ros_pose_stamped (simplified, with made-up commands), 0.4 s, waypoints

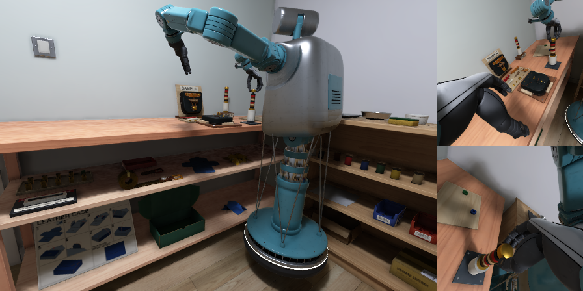R 380 -80 1043, 0 1 -100, -48 -88 0, 33, tips 15 23 124, 24 70 125, 6 71 125. L 356 450 1102, -19 -28 -94, -82 58 0, 81, tips 15 1 124, 21 -95 126, 5 -95 125. Base. Camera -459 1005 996, 70 -67 -24, -68 -73 5
right_pose: {position: {x: 0.3801, y: -0.0795, z: 1.0430}, orientation: {x: -0.969, y: 0.249, z: 0.002, w: 0.003}}
right_gripper: {position: 0.0326}
right_thumb: {thumb_x: 0.0150, thumb_y: 0.0228, thumb_z: 0.1244}
right_index: {index_x: 0.0242, index_y: 0.0700, index_z: 0.1252}
right_middle: {middle_x: 0.0061, middle_y: 0.0708, middle_z: 0.1255}
left_pose: {position: {x: 0.3561, y: 0.4498, z: 1.1018}, orientation: {x: 0.454, y: -0.874, z: 0.080, w: 0.152}}
left_gripper: {position: 0.0808}
left_thumb: {thumb_x: 0.0151, thumb_y: 0.0011, thumb_z: 0.1244}
left_index: {index_x: 0.0209, index_y: -0.0948, index_z: 0.1256}
left_middle: {middle_x: 0.0045, middle_y: -0.0946, middle_z: 0.1249}
base: {forward: 0.0000, left: 0.0000, turn_left: 0.000}

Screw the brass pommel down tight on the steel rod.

right_pose: {position: {x: 0.3800, y: -0.0795, z: 1.0431}, orientation: {x: -0.969, y: 0.249, z: 0.002, w: 0.003}}
right_gripper: {position: 0.0116}
right_thumb: {thumb_x: 0.0169, thumb_y: 0.0469, thumb_z: 0.1176}
right_index: {index_x: 0.0227, index_y: 0.0570, index_z: 0.1222}
right_middle: {middle_x: 0.0061, middle_y: 0.0581, middle_z: 0.1218}
left_pose: {position: {x: 0.3562, y: 0.4498, z: 1.1021}, orientation: {x: 0.454, y: -0.874, z: 0.080, w: 0.152}}
left_gripper: {position: 0.0807}
left_thumb: {thumb_x: 0.0151, thumb_y: 0.0010, thumb_z: 0.1244}
left_index: {index_x: 0.0208, index_y: -0.0956, index_z: 0.1255}
base: {forward: -0.0001, left: 0.0000, turn_left: 0.000}
